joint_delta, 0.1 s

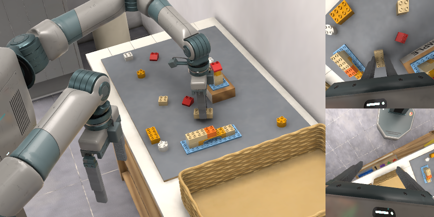R joints 114 39 -87 115 -65 98 -102, 494 -168 1039, 0 0 -100, 0 100 0, 128. L joints 100 62 -112 105 91 -76 51, 568 409 780, 0 0 -100, -15 99 0, 30. Torso joints 578. Base. Camera 967 -985 1931, -29 74 -61, 95 27 -13

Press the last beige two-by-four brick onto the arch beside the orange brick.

R499500500500499500500500 L530449511459541471591470 B500500500
